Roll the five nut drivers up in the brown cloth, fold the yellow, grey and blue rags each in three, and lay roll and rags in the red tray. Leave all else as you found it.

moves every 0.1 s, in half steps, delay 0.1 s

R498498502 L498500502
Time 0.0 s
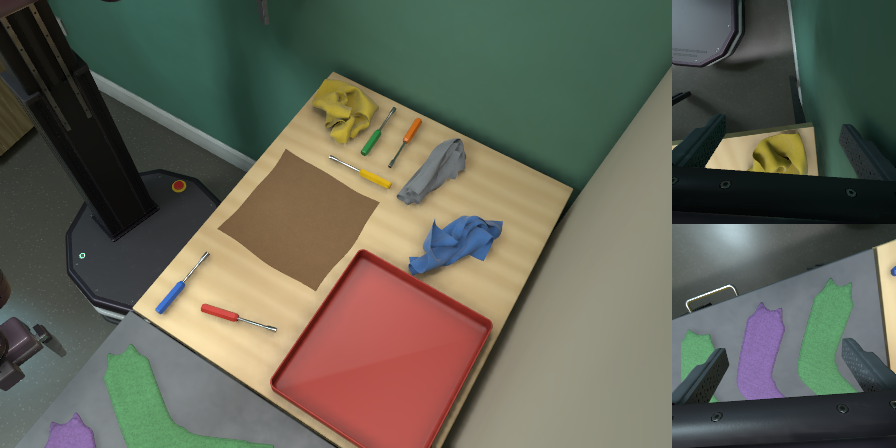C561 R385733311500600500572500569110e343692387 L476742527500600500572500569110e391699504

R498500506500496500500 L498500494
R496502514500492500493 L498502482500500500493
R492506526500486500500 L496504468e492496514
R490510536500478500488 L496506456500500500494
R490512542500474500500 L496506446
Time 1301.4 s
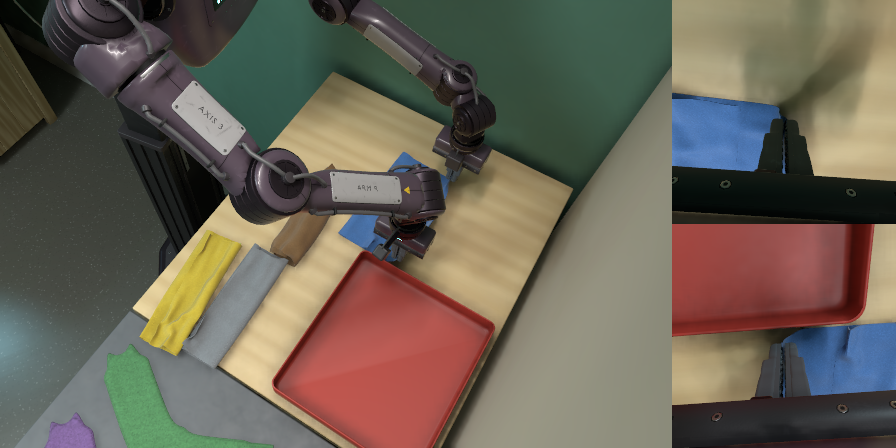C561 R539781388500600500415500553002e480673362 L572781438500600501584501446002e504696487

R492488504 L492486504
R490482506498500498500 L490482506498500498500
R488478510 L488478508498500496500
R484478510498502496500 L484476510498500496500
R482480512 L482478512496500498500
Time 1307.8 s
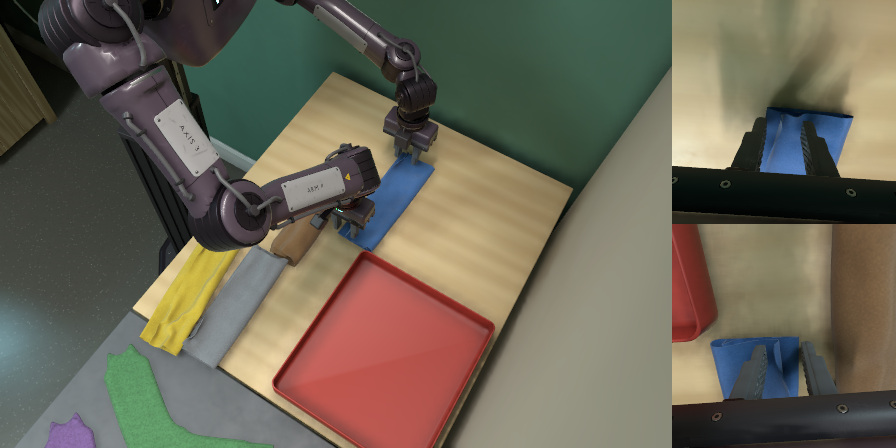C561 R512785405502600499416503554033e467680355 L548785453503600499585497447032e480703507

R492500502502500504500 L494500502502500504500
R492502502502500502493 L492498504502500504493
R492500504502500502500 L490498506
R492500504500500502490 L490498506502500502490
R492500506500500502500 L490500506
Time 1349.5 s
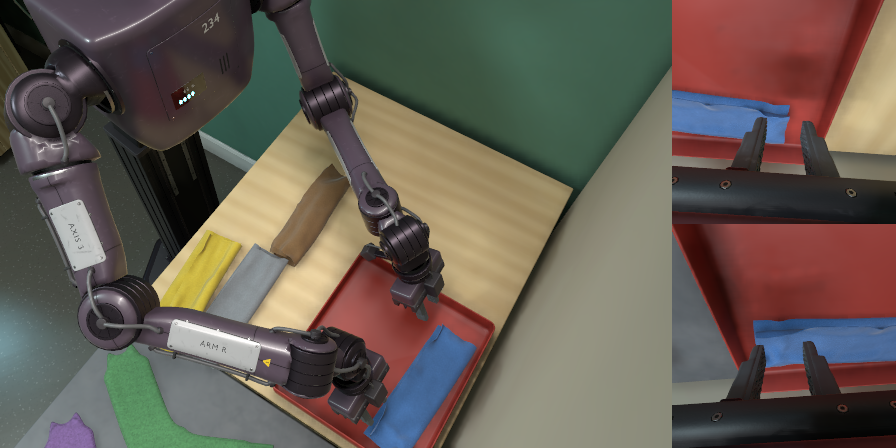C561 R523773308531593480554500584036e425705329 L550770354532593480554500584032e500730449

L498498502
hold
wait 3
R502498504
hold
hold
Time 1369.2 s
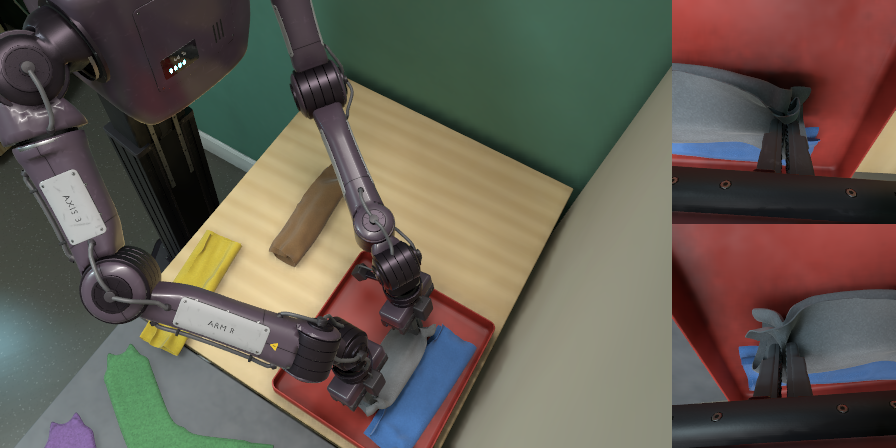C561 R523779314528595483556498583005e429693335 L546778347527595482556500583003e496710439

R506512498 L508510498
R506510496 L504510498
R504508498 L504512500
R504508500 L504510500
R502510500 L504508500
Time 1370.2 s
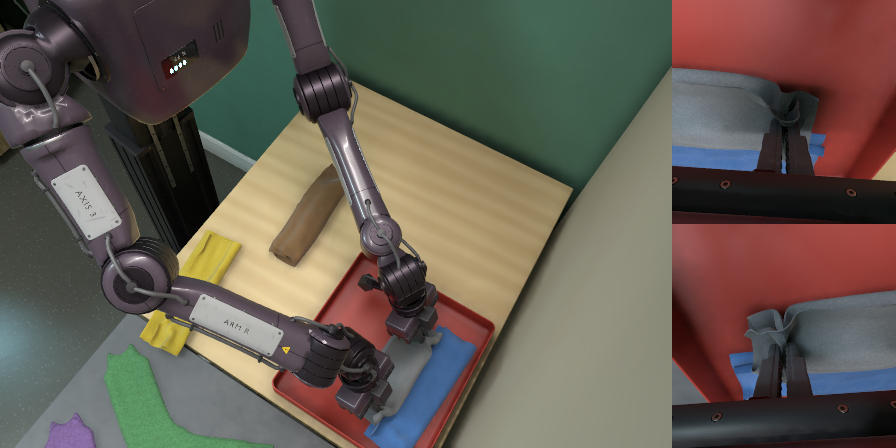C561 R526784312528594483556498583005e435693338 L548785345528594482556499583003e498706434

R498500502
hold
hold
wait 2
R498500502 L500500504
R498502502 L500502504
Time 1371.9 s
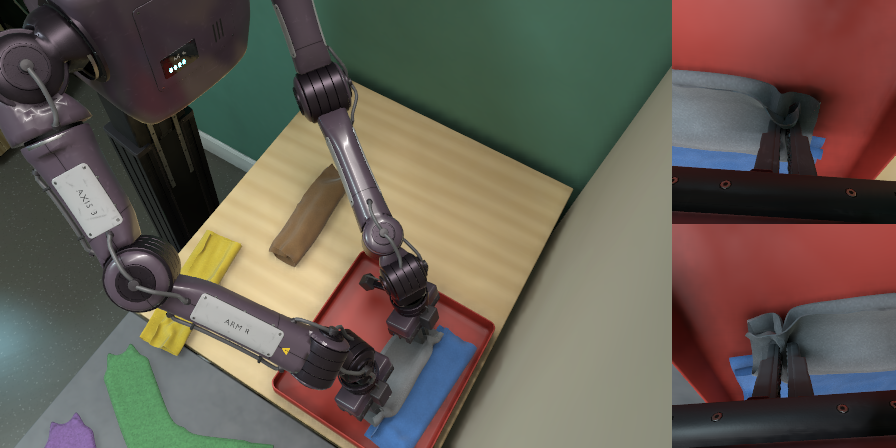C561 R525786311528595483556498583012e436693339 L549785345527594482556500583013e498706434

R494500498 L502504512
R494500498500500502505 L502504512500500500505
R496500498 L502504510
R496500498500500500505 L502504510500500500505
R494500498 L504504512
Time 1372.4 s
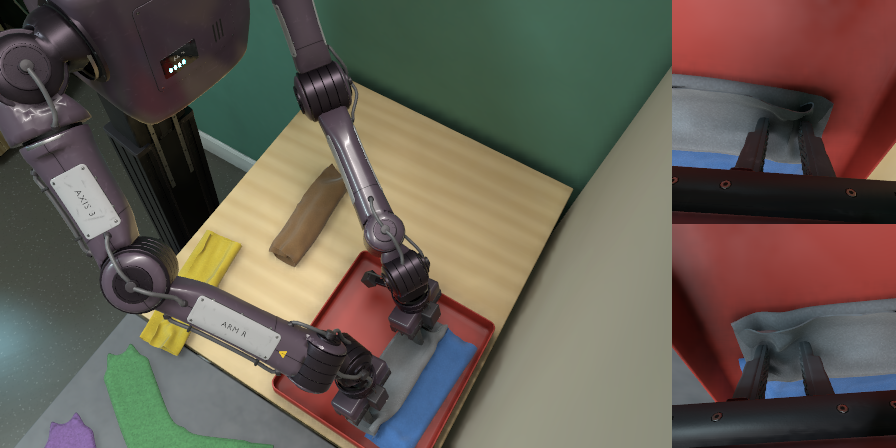C561 R524786309527595483556499583033e435693338 L550785347527594482557500583032e498707436

R494502496500500500505 L504504512502500500506
R494502496 L502504512
R494502496500500500505 L504504512500500500505
R494502496 L504504512
R494500496 L502502510
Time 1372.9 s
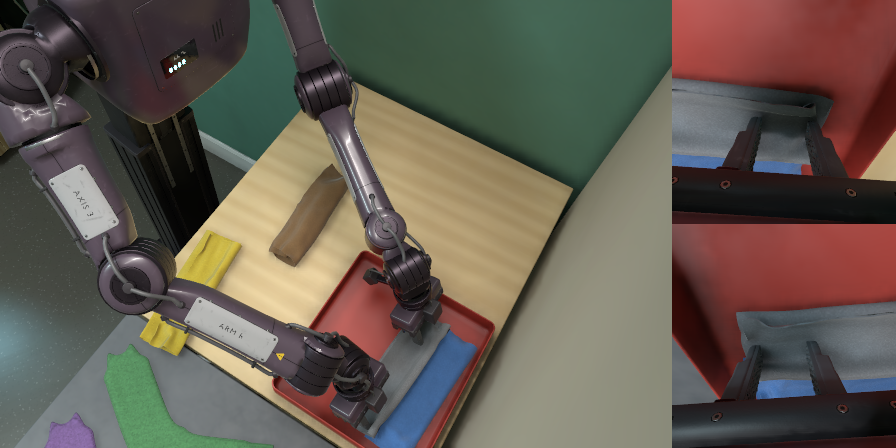C561 R524786308528594483556499583042e434693338 L551785348528594482557499582042e498708437

R494496498 L502496508
hold
R498500502 L500500504
L498502504
hold
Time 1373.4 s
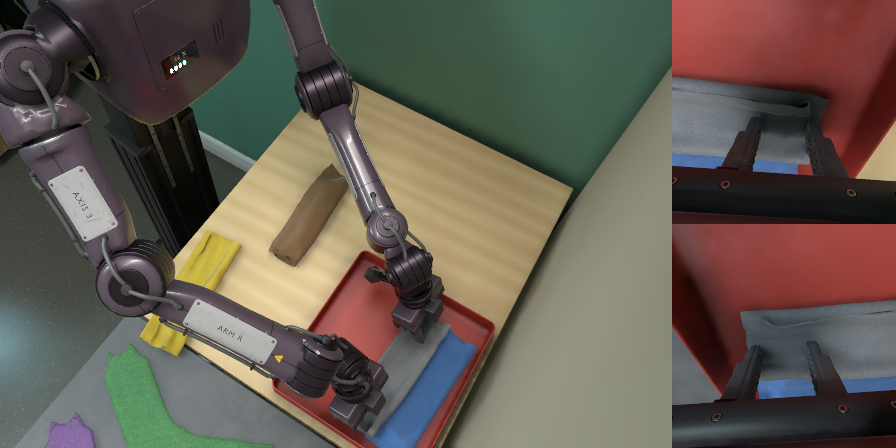C561 R523786308528595483556499583042e433693337 L552785349528594482557499582043e498708438

R498500502
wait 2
R498496502 L498496502
R498482502e510480504 L498484502e504476492
R498464502e510462504 L500466504e504458492
R500448504e508452504 L500450504e502450492
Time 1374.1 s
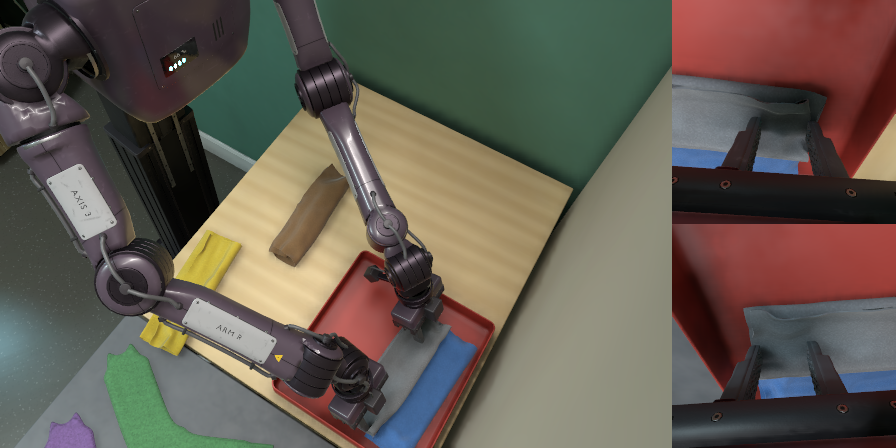C561 R523783307527595483556499583043e433691337 L551783349527594482557499582043e499707438

R498444506e506454502 L498444504e502452494
R498446504e508454500 L498446504e504452494
R498454502e510454502 L498452504e504452492
R500462502e514456506 L500464502e504450488
R498478504e516466510 L500480502e504458484
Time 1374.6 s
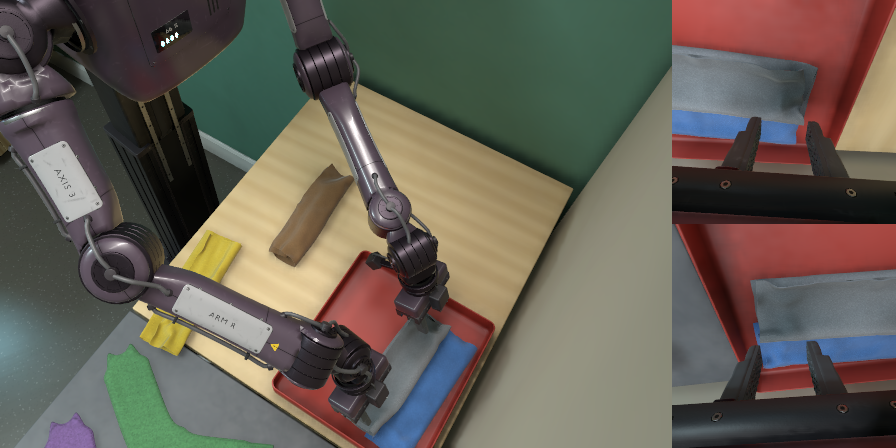C561 R523771308528595483556499583043e433679337 L551770349528594482557499582043e498695439

hold
hold
hold
hold
L496496504
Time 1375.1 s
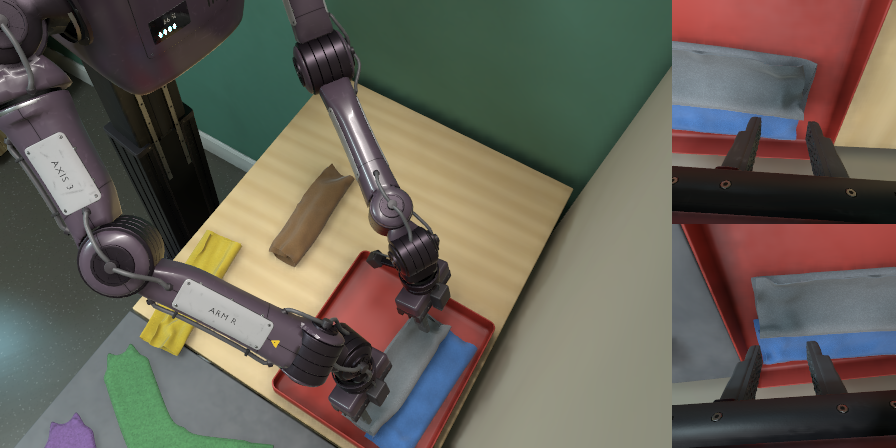C561 R523768308527595483556499583043e433675338 L552768349527594482557499582043e498691438

R486494508 L484492510500500502500
R472490514500498502500 L470490516502498502500
R454486522502498504500 L452488526502496504500
R442484529502496506500 L438484531502496504500
R432486531502496506500 L430486535502496506500
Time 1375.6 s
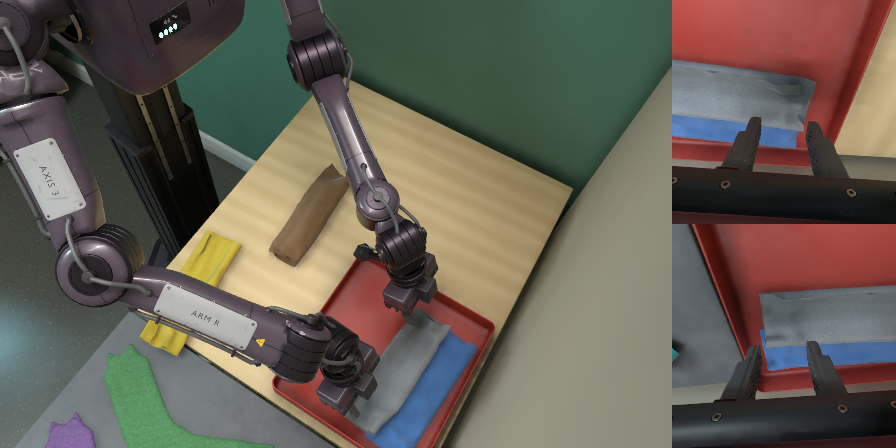C561 R516767311526595484555499583043e426677335 L544766353525595484555500584043e495694443

R430488535504496506500 L424488537502496506500
R428490535504496506500 L424490537504496506500
R430490535502496506500 L424492537504496506500
R430492535502496508500e452494490 L424492537504496506500
R430494535504494508497 L422494537504496508497
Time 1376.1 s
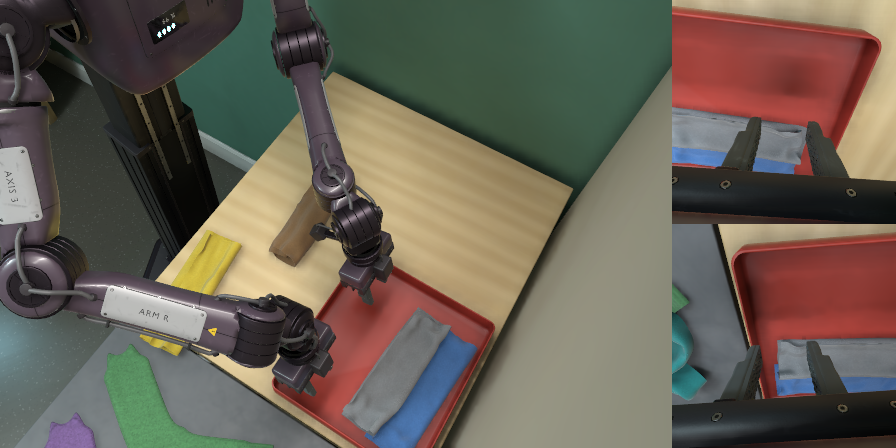C561 R496764320521597487552500585043e408678331 L523764362521597487552500585043e487700455

R430496535504494506500 L422496535504496508500
R430496535504496506500 L424498535504494506500
R430498535502496508500 L422498535502494506500
R430498533502496506500 L424498535502496506500
R430500535504496506500 L424500537502496506500
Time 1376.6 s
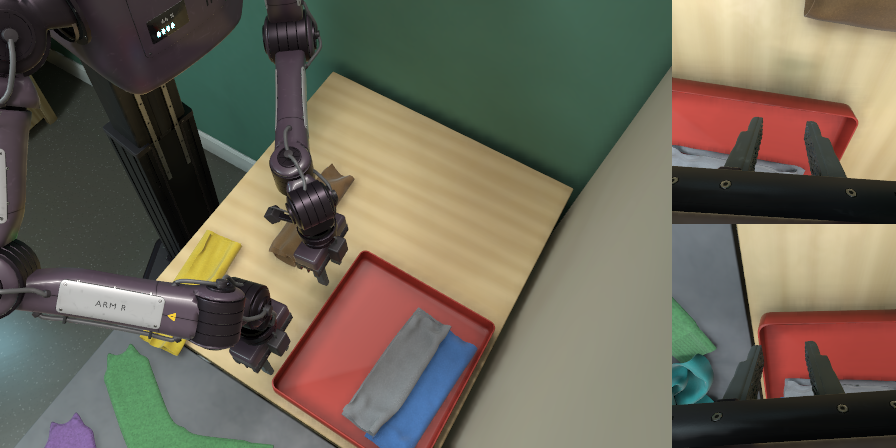C561 R477763329516598490548501588040e394676330 L501763371515598490548501588040e483703465

R430502535504496506500 L424504535502496506500
R432506535502496504500 L422508535504498506500
R432508535502496504500 L422510535504498504500
R430510535502496506500 L424514535502496504500
R430512535502498506500 L424516533502496504500
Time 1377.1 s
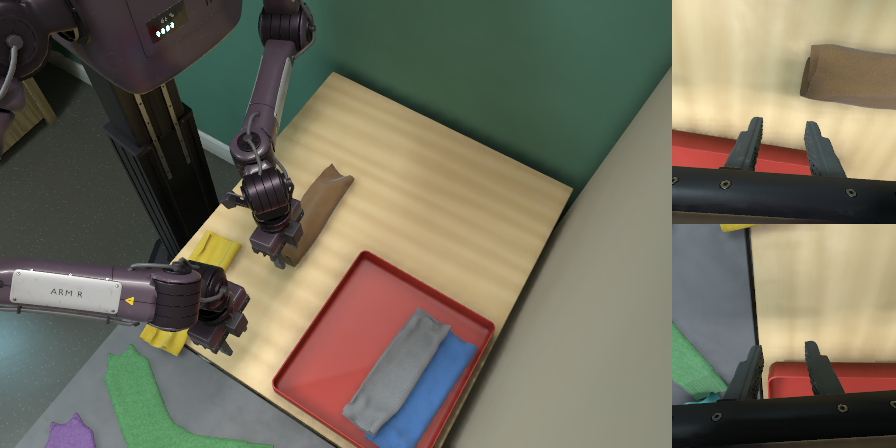C561 R458764338511599493545501589040e380672330 L480765380511599493545501589040e481703472

R432516535502498504500e462474498 L424518533502496504500
R432518535502496504500 L424520533502496506500
R432518533502496504500 L422524533502498506500
R432520533502496504500 L422526533502498504500
R434522533504496504500 L428526531502496504500
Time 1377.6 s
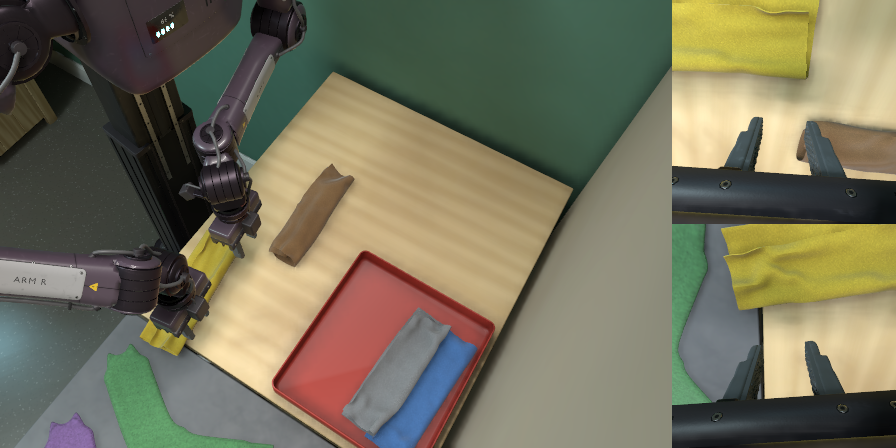C561 R439769346507600495542501591040e369665330 L458771389507600495542501591040e477704475

R442520531502496504500 L436524527502496504500
R456516524 L450518522502498504500
R470510516500500502500 L466512516
R484506510502500502500 L482506510
hold
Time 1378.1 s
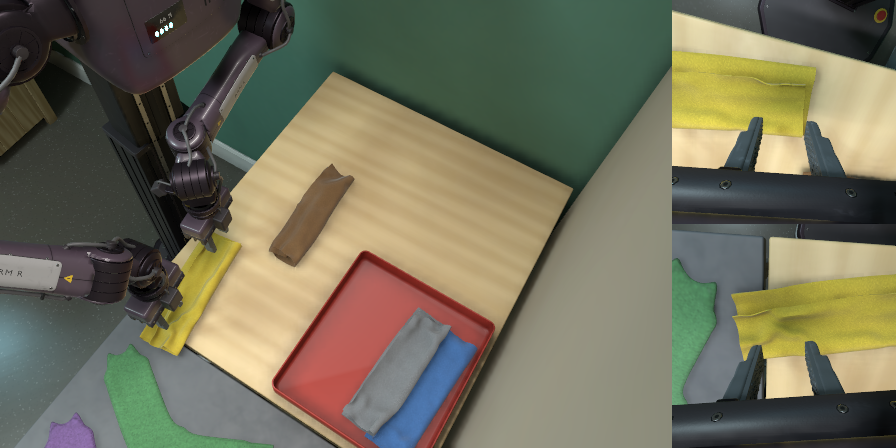C561 R426774352505600497540501592040e363661331 L445776394505600497540501592040e472704476

hold
R500498502
L500500502
L500502502
L500506502
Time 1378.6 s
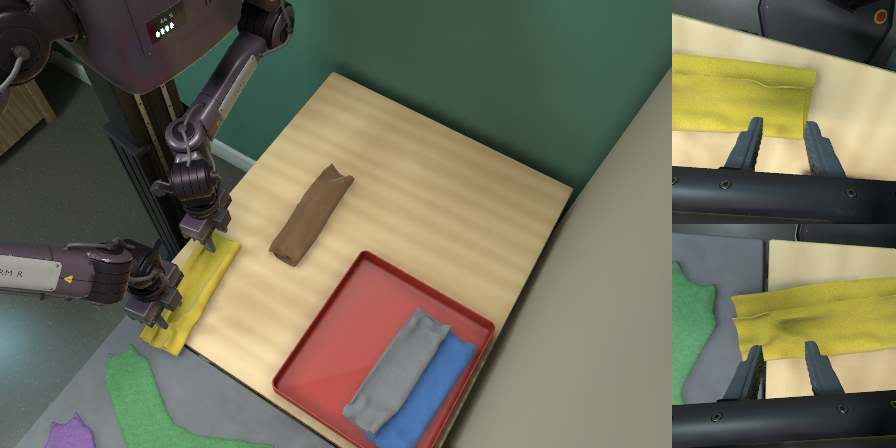C561 R426774353504600498540501592040e363661331 L444776394504600497540501592040e471704476

L500508502
L500512500
L500514500
L500516500
L502516500
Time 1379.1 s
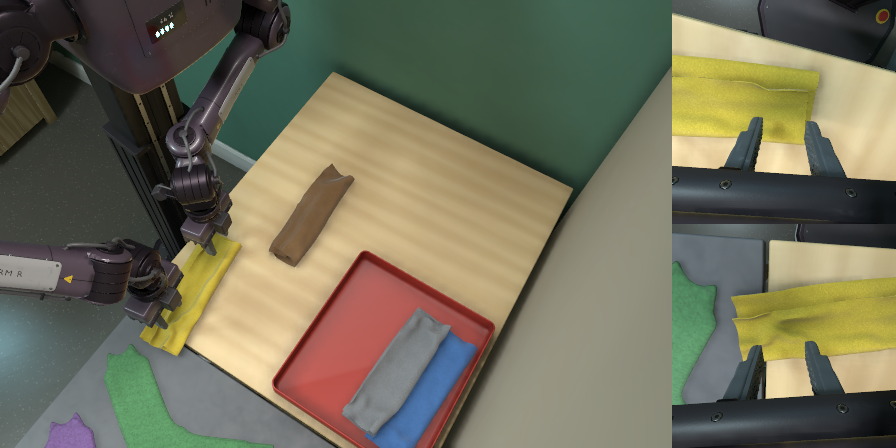C561 R426774352504600498540501592040e363661331 L444780394504600497540501592040e470704476

L502516500
L500514498500500500500
L500514498
L500514500
L500514502
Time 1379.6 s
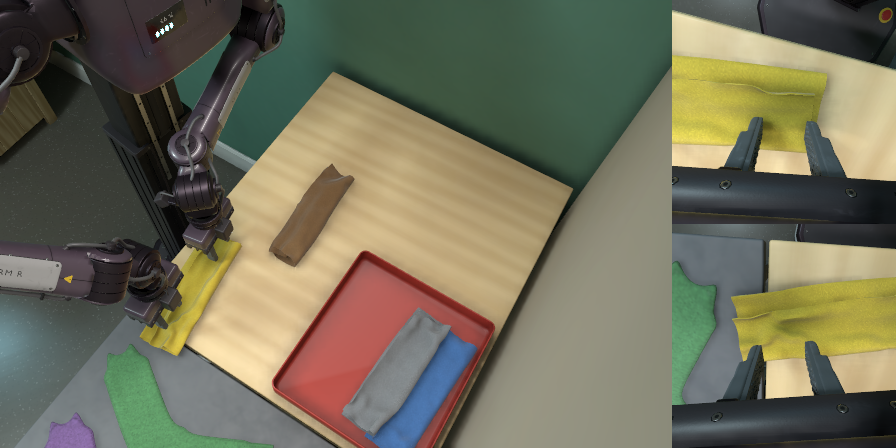C561 R426774353504600498540501592040e363661331 L445784393504600498540500592040e467703475

L500510500
L500506500
hold
L500500502
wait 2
L500500502
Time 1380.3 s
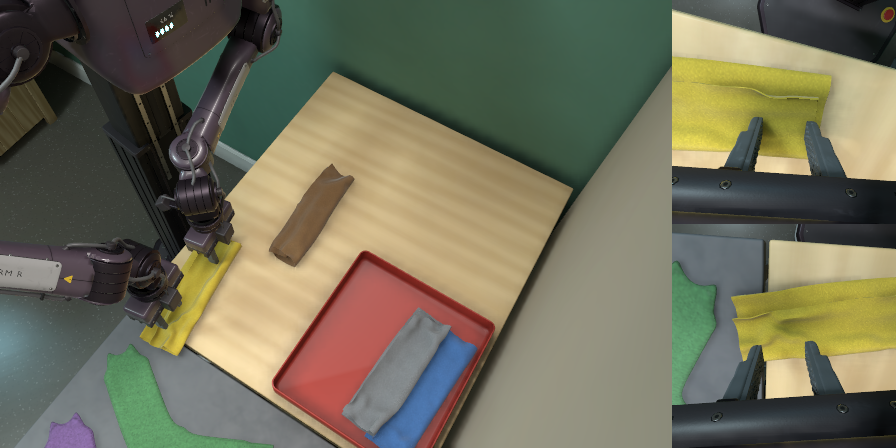C561 R426774353504600498540501592040e363661331 L445786392504600498540500592040e466703474

L500504502
L500506502
L500506502
hold
L502504504
L502506504500500500496
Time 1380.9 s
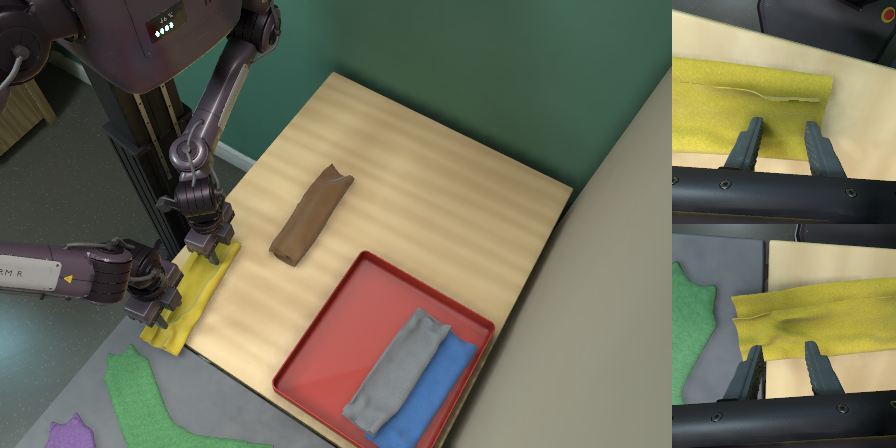C561 R426774353504600498540501592040e363661331 L445787392504600498540500592040e465703474

L502506506
L502506506500500500495
L504506508
L504506508498500500495
L504506510
L504506508498500500495
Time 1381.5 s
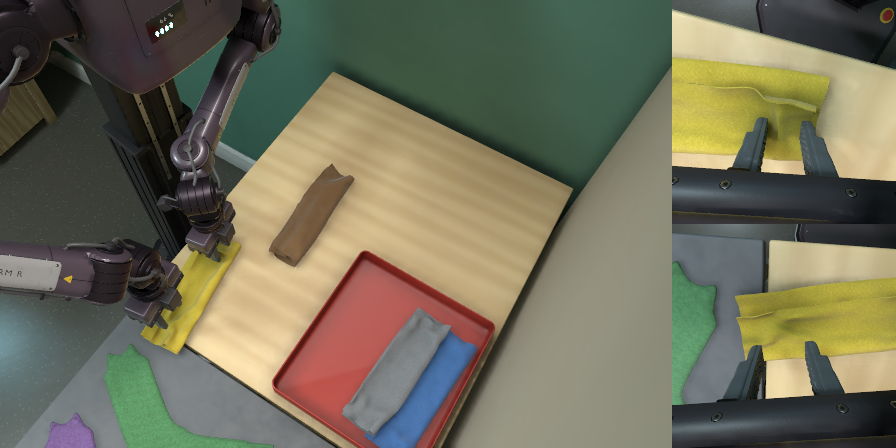C561 R426774353504600498540501592040e363661331 L445787393504600498540500592031e465703474

L504506510
L502506508500502500495
L504506510
L504506508500500500496
R500498502 L504506510
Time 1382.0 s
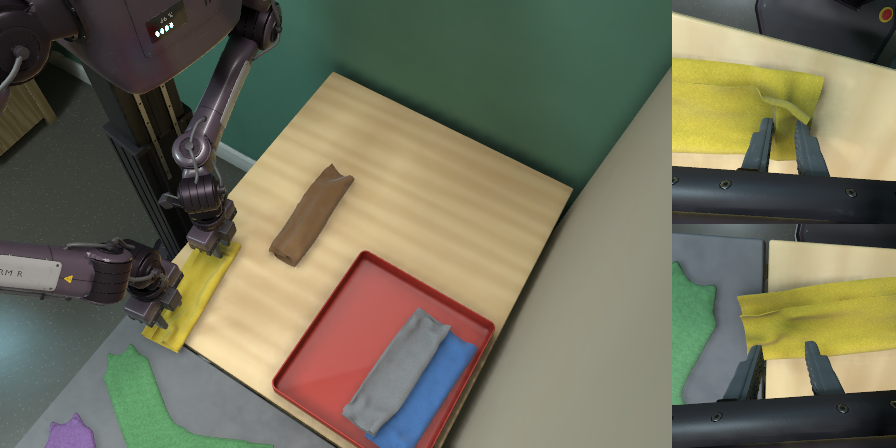C561 R426774353504600498540501592040e363661331 L445787394504600498540500591018e466703476

L504508508500500498496
L504508510
L504506510500500500496
L504506512
L506508512500500500497
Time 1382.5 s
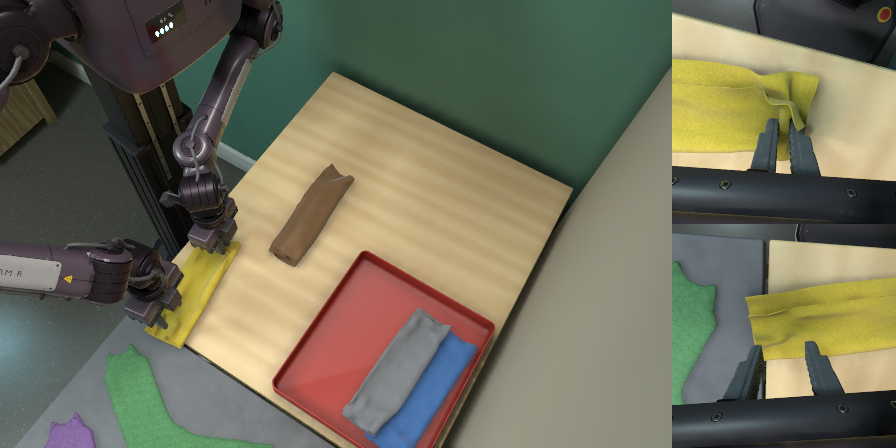C561 R426774352504600498540501592040e363661331 L446787395504600498540500592010e466703477

L506508516
hold
L504508512
L504508510500500498497
hold
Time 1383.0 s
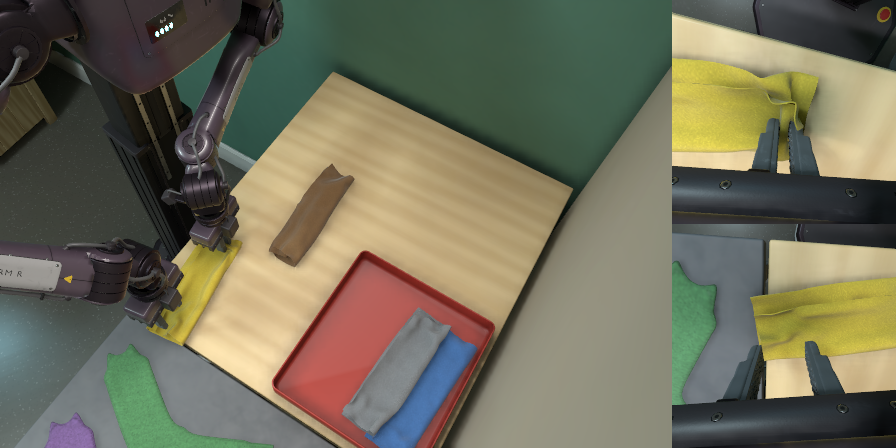C561 R426774353504600498540501592040e363661331 L446787396504600497540501592009e466703478

L502506508
hold
L502508508
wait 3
R500502502
R502506502
R502512504
R502514504
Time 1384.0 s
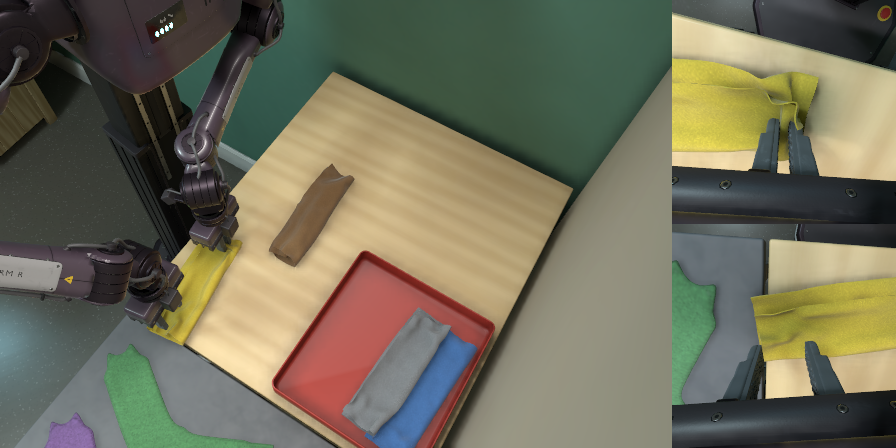C561 R426775352504600498540501592040e363661332 L446787396504600497540501592009e467703478

R502516504
R502518502
R502520502498500500500
R502520504
R502518504
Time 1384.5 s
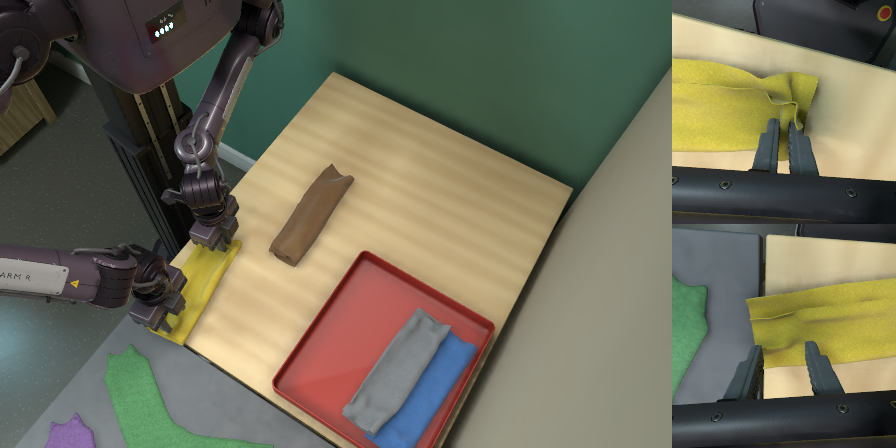C561 R427779352504600497540501592040e365665333 L446787396504600497540501592009e467703478

R502518502
R502518504
R502516504
R502510502
R500508502
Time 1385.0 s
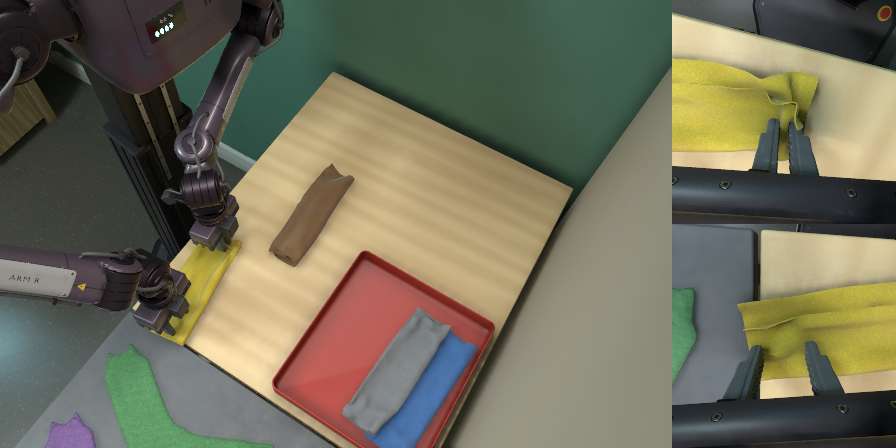C561 R427785353504600497540501592040e366668334 L446787396504600497540501592009e467703478

R500504502
R500500502500500500497
hold
hold
R500498502498500500509
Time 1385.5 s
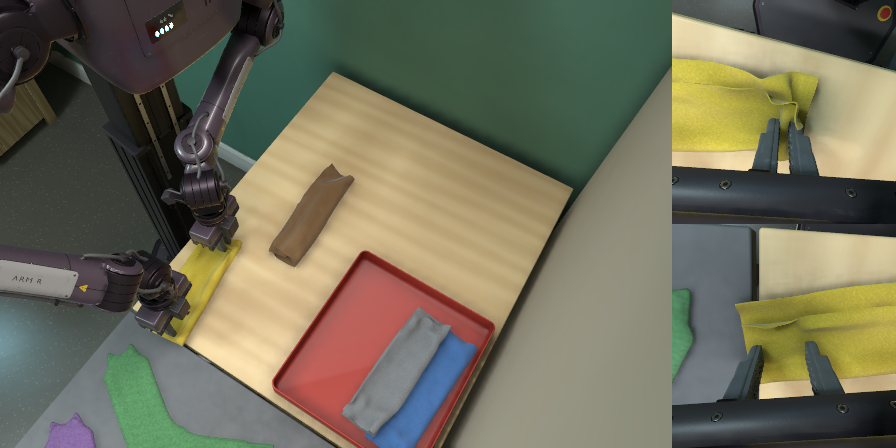C561 R427787353504600497540501592040e366669335 L446787396504600497540501592009e467703478

hold
hold
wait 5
R502500502
hold
hold
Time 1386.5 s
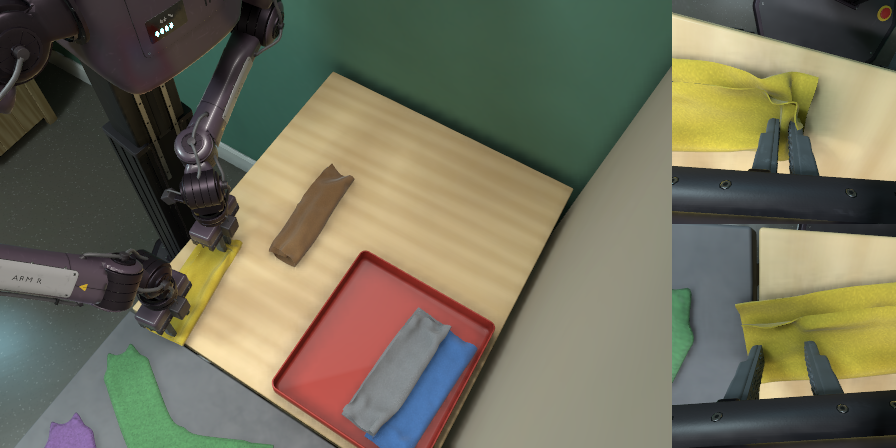C561 R427787353504600496540502592039e366669335 L446787396504600497540501592009e467703478

R500498500
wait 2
R500502502
R500504502
R500506504
R500506502
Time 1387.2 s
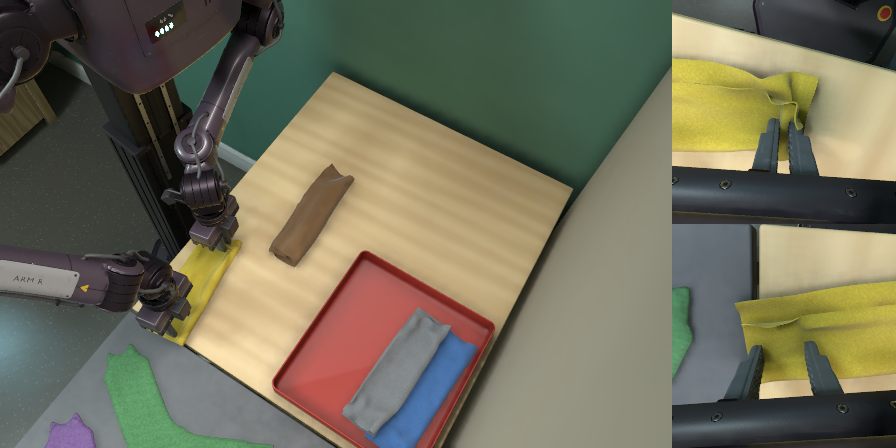C561 R428787352504600496540502592039e367670335 L446787396504600497540501592009e467703478

hold
R500506504500502500497
hold
R500504506500500500495
R502504508
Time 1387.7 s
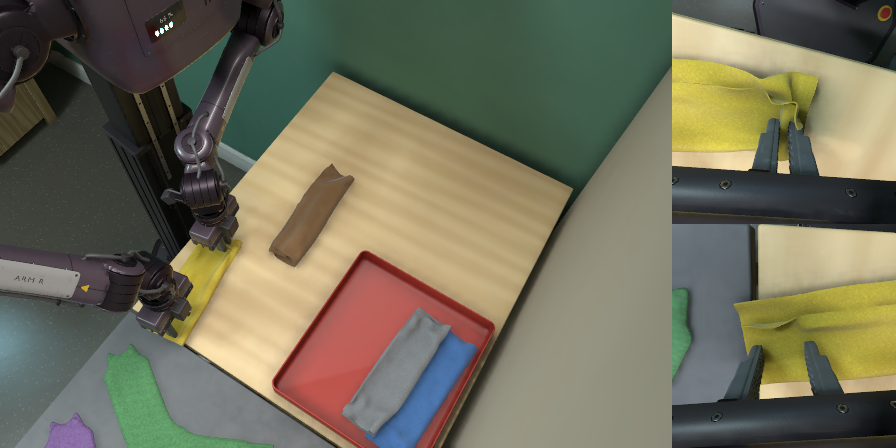C561 R428787353504600496541502591037e367670335 L446787396504600497540501592009e467703478

R502504506500500500495
R502504508
R500506506500500498495
R500506508
R500504506500500500495
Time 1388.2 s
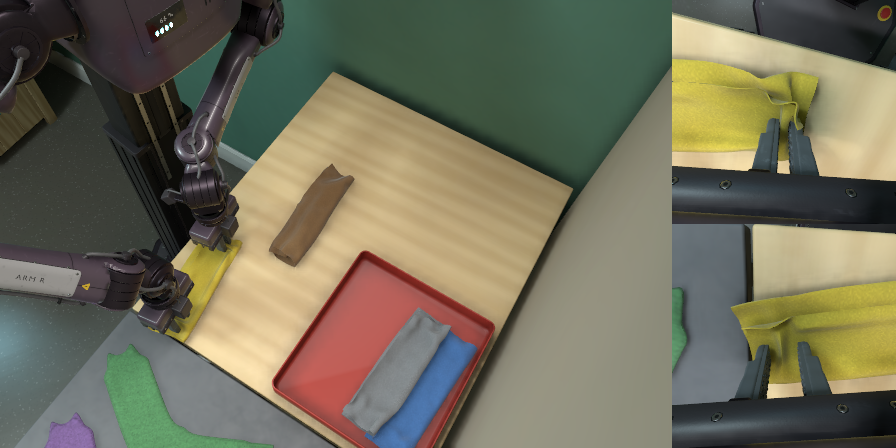C561 R428787353505600496540502591026e367670335 L446787396504600497540501592009e467703478

R502506508
R502506506500500500496
R502504508
R500506506500500500496
R500506508
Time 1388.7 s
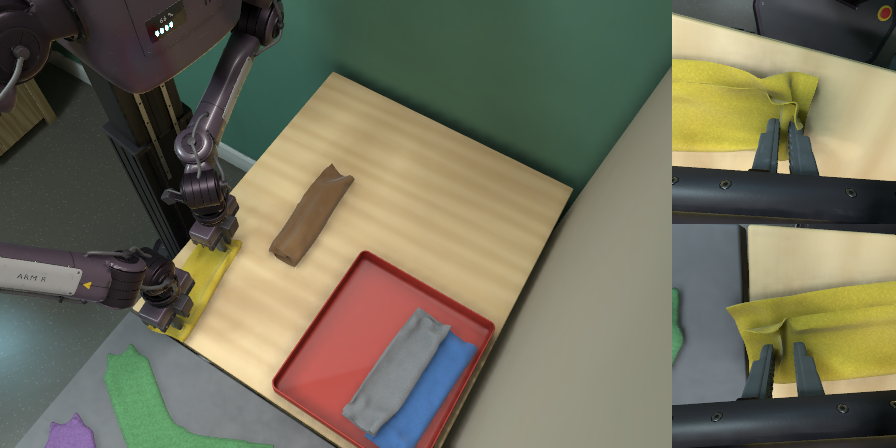C561 R428787354504600496540502592018e367671335 L446787396504600497540501592009e467703478

R500506508500500500495
R502506510
R502506508500500500497
R502504510
R502506510500500500497
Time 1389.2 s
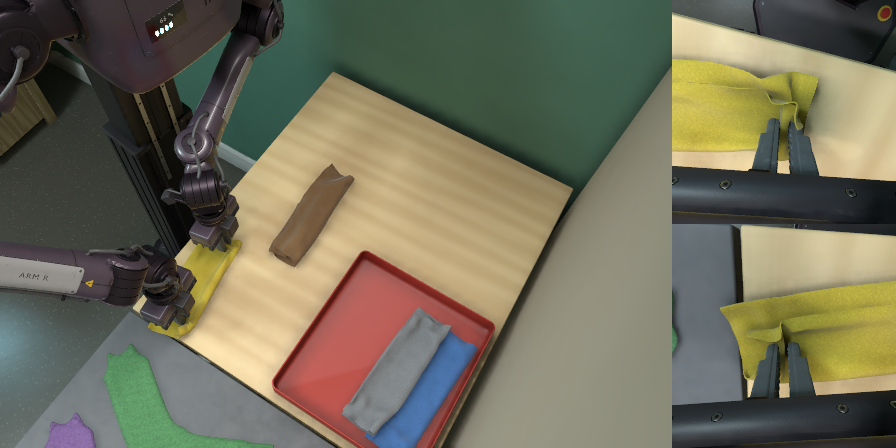C561 R429787356504600496540502592008e367671336 L446787396504600497540501592009e467703478

hold
hold
R500504506
R500506506502500500497
R500506506
hold
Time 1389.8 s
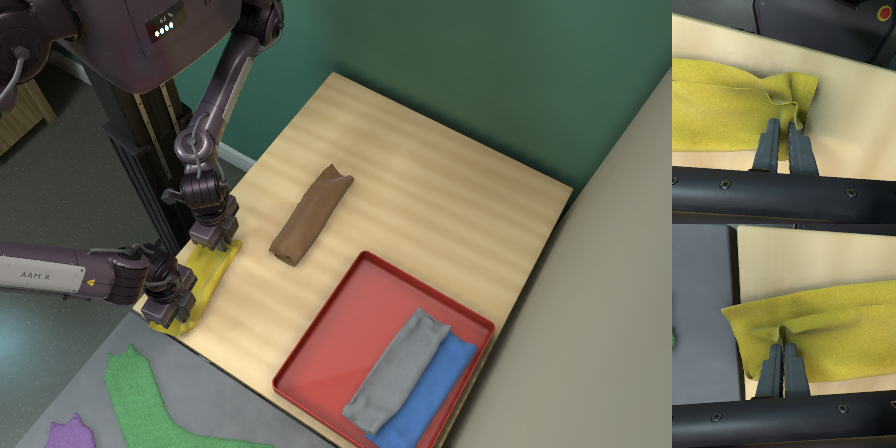C561 R429787356504600496540502592002e368672336 L446787396504600497540501592009e467703478

R500506506500500500505
hold
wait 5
R500504506
R498504504500500498512
R496504498
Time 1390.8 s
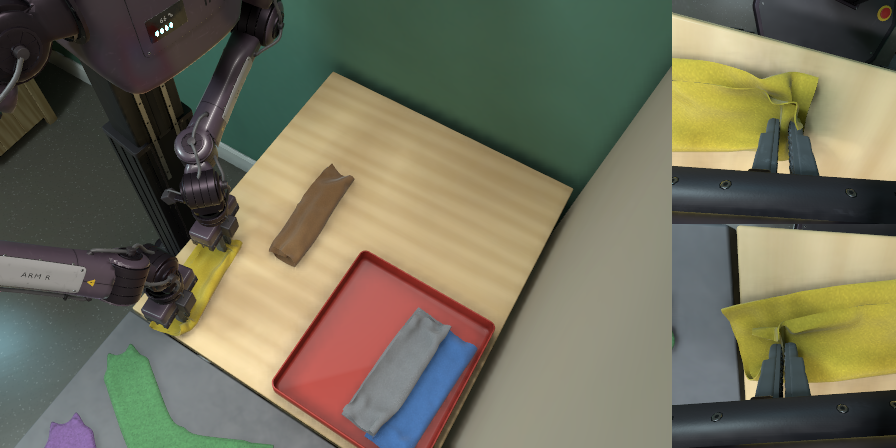C561 R429787356504600496540502592002e368672336 L446787396504600497540501592009e467703478

R494504494500500500517
R494504492
R496504496500500500509
R496504496
R496504498500500500505
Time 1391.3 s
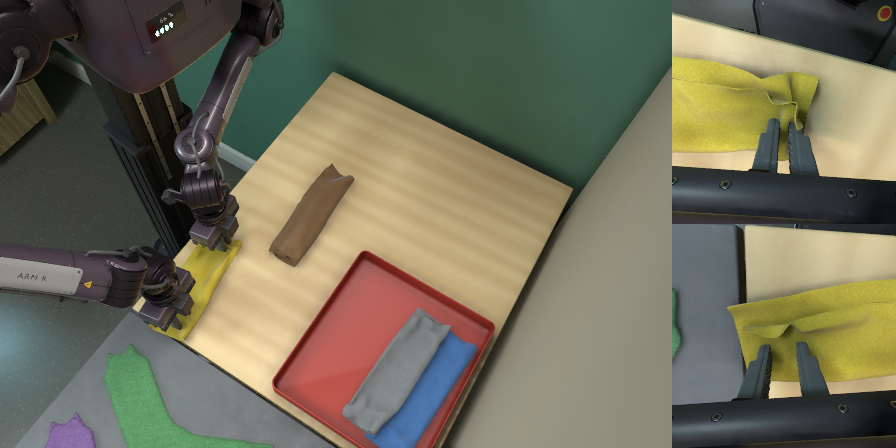C561 R429787355505600496540502592024e367671336 L447787396504600497540501592009e467703478

R496504496
R496504494500500500506
R496504494
R496504494500502502506
R496504494
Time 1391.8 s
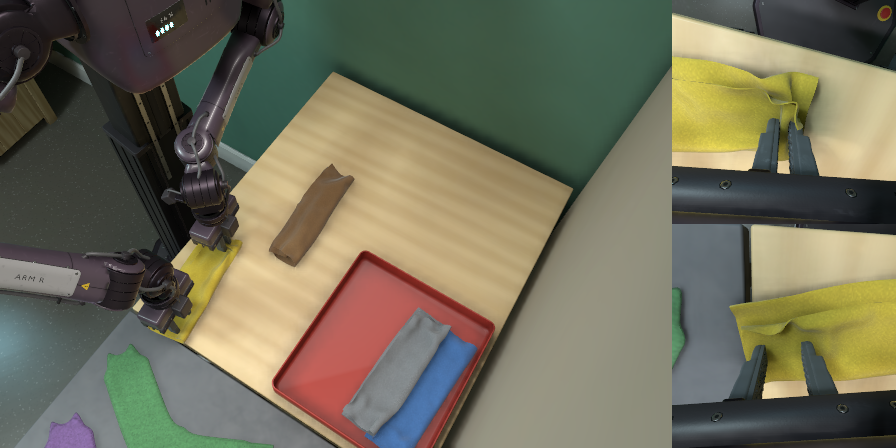C561 R428787354505600497540501592033e367670335 L447787396504600497540501592009e467703478

R496504496498500500500
hold
hold
R498506500500500500500
hold
hold
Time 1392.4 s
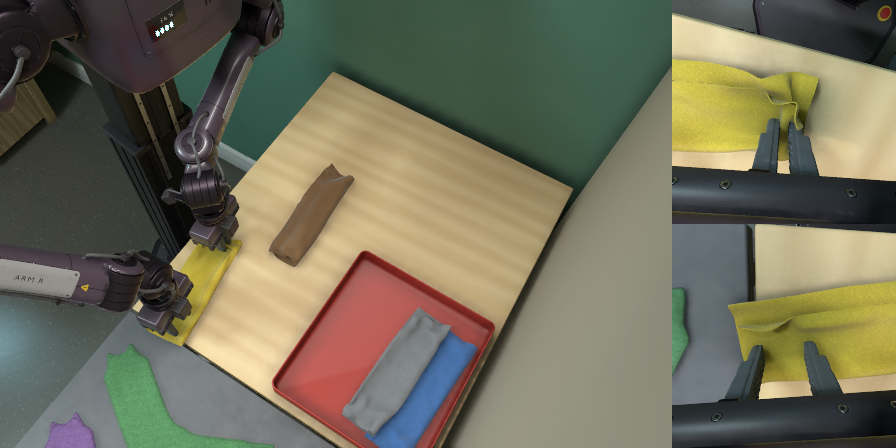C561 R428787353505600497540501591038e367670335 L447787396504600497540501592009e467703478

R498502498 L502506508
R496496498 L502504508
R498490500 L502500506
R500484502 L502496506
R500482504 L502494506
R500484504 L500494506
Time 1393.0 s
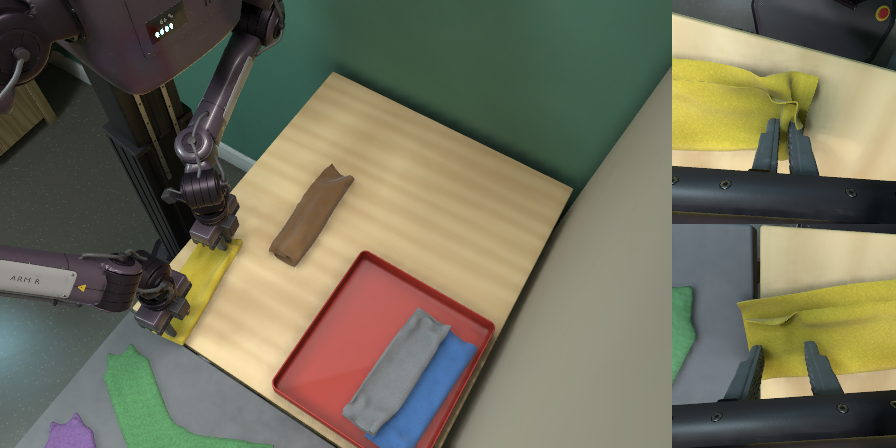C561 R428785352505600497541501591039e366669335 L447787397505600498540500592009e467703479

R500490504 L500496504
R500496502502500498503 L500498504
R500498504504500498500 L502498508
R502498506504500498506 L504498512
R504498508 L506498516
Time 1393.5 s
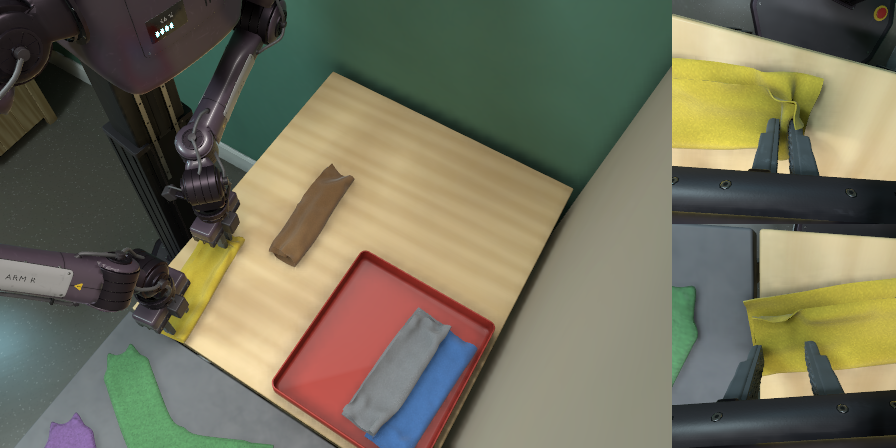C561 R428783353505600499540499591045e365667334 L447786398505600498540500592009e468703480

R502498510502500498500 L508500520
R502498512504500498500 L510500522
R502500510 L510500522
R502500508502500500500 L508500518
R500500506502500500503 L504500512
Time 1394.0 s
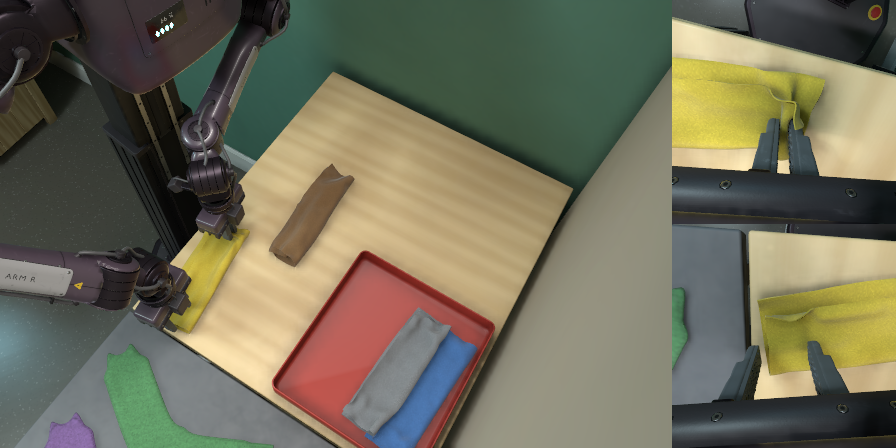C561 R428783355507600501540496591045e365667334 L450786403505600498540500592009e469703484

R500498504 L502500508
hold
hold
R500500502
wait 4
R500500502
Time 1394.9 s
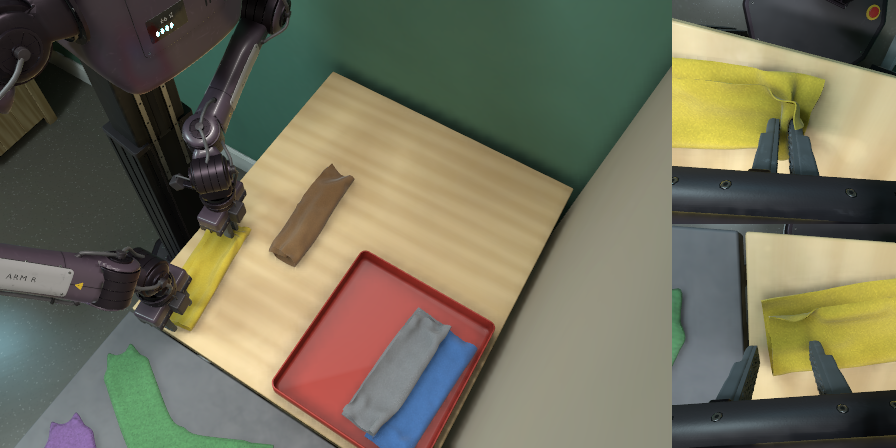C561 R428783355507600502540495591048e365667334 L450786404505600498540500592009e470703486

R500502504
R500504504
R500506504500500498500
R502508504
R502508504
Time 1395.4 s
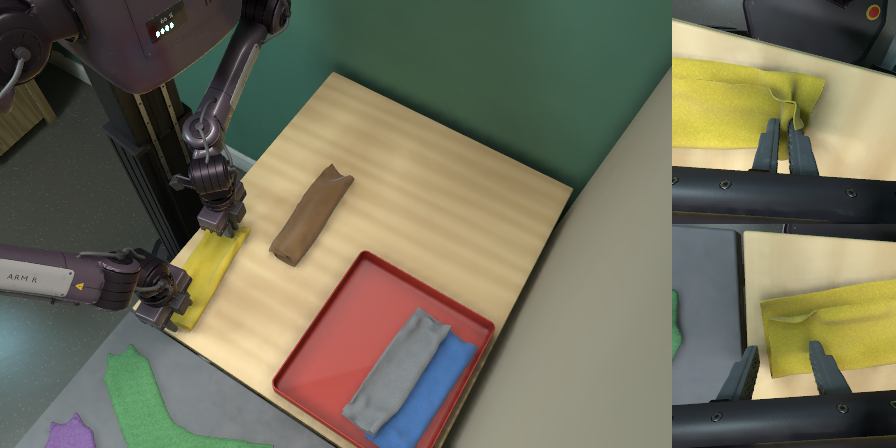C561 R428785356508600502540495591048e365668335 L450786404505600498540500592009e470703486

R502508504
R500508504
R500506504498498500500
R500502504
hold
